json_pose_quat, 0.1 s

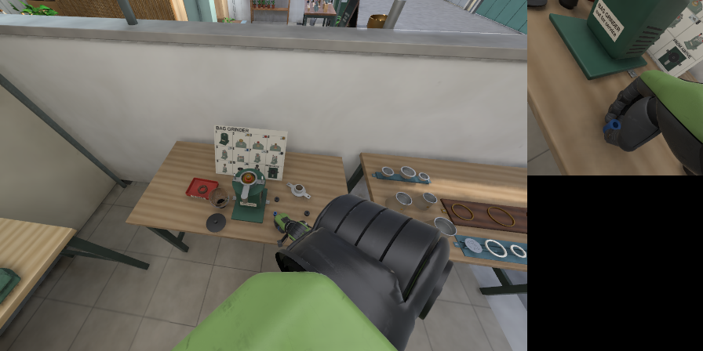R 298 -315 21, 1 0 -100, 96 -28 0, 9, tips 15 35 124, 24 57 125, 7 59 125, -10 40 63. Base. Head -40 53. Camera 107 -48 893, 46 -38 -80, -64 -77 0
{"arm": {"position": [0.298, -0.315, 0.021], "rotation": [0.001, 0.800, 0.600, 0.003], "gripper": 0.009, "thumb": [0.015, 0.035, 0.124], "index": [0.024, 0.057, 0.125], "middle": [0.007, 0.059, 0.125], "ring": [-0.010, 0.040, 0.063]}, "base": [0.000, 0.000, 0.000], "head": [-0.699, 0.929]}

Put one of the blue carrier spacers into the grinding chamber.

{"arm": {"position": [0.299, -0.315, 0.027], "gripper": 0.000, "thumb": [0.017, 0.049, 0.119], "index": [0.022, 0.048, 0.122], "middle": [0.005, 0.052, 0.122], "ring": [-0.010, 0.040, 0.060]}, "head": [-0.696, 0.929]}
